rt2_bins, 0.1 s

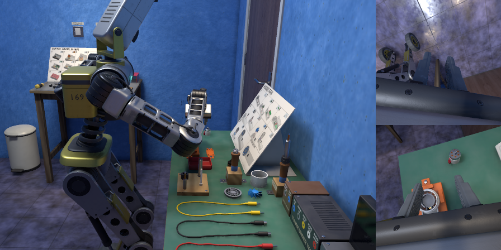R 394 161 98, 10 68 -73, 99 -12 2, 56. L -118 534 113, 0 0 -100, 65 76 0, 27. Base. Camera 217 -1203 570, 9 94 -33, 100 -9 2

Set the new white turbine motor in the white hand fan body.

0 135 139 125 134 127 117 125 128 128 128 128 128 128 193 128 128 128
